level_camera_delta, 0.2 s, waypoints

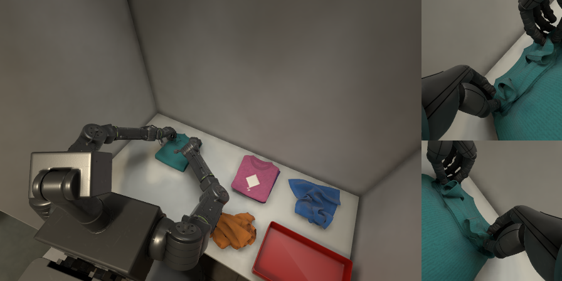R -111 1031 771, 2 98 19, 9 -19 98, 2, tips 14 35 103, 18 50 105, 4 49 105, -11 44 102, -23 45 91. L -234 1032 838, 12 98 15, -62 20 -76, 1, tips 14 -35 103, 17 -49 105, 3 -48 105, -11 -43 102, -24 -44 92. Base. Camera 1069, -1 78 62, 100 1 0

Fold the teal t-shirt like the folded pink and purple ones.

R501505502501500500498t500512495i499490497m500496498r500500500l500501500 L502504504499500501499t500488495i500509497m500505498r500500500l500499500 B500500500
